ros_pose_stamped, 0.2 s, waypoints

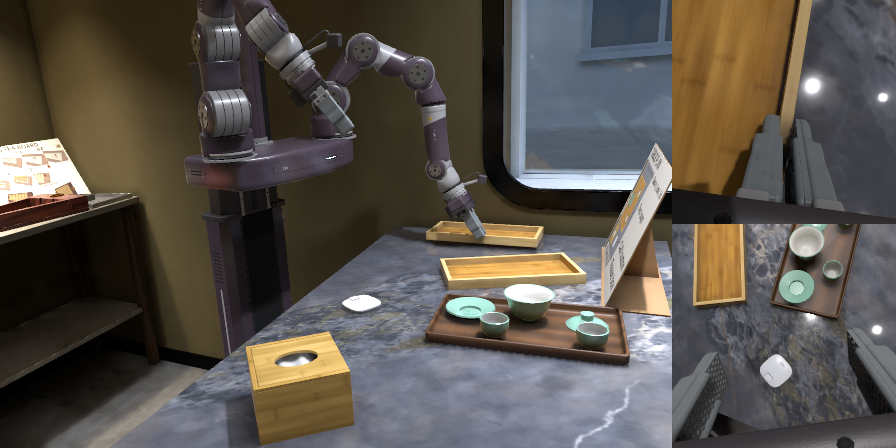R 419 -178 417, 43 39 -81, 67 -74 0, 94. L 413 397 41, 50 13 -86, 26 -97 1, 10. Base. Camera 1112 -984 503, -65 71 -26, 75 66 -8
right_pose: {position: {x: 0.4186, y: -0.1777, z: 0.4165}, orientation: {x: -0.889, y: -0.343, z: -0.284, w: 0.112}}
right_gripper: {position: 0.0940}
left_pose: {position: {x: 0.4132, y: 0.3971, z: 0.0409}, orientation: {x: -0.955, y: -0.125, z: -0.267, w: 0.031}}
left_gripper: {position: 0.0099}
base: {forward: 0.0000, left: 0.0000, turn_left: 0.000}

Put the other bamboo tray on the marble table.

right_pose: {position: {x: 0.4182, y: -0.1781, z: 0.4166}, orientation: {x: -0.888, y: -0.343, z: -0.284, w: 0.112}}
left_pose: {position: {x: 0.4126, y: 0.3968, z: 0.0339}, orientation: {x: -0.955, y: -0.124, z: -0.267, w: 0.035}}
left_gripper: {position: 0.0000}
